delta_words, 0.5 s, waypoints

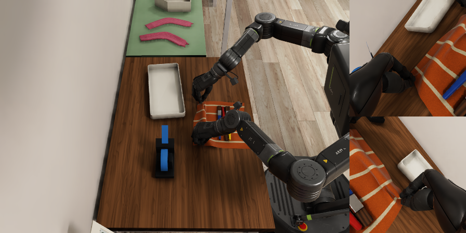R 100 1052 1065, -11 99 1, -94 -10 -31, 0, tips 15 37 126, 24 48 125, 7 49 127, -10 40 66, -22 39 60. L 94 1052 830, -11 99 0, 92 10 -37, 0, tips 14 -42 125, 24 -48 125, 6 -54 126, -10 -40 66, -21 -39 59. Base. Camera 1078, -1 74 68, 100 1 0

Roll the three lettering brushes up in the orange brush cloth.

R right 7 up 13 near 3 tipleft 5t507552470i491478488m496476483r500500496l501500496 L right 6 up 13 away 2 tipleft 6t502483493i498505497m499509496r500500496l501499496 B500500500
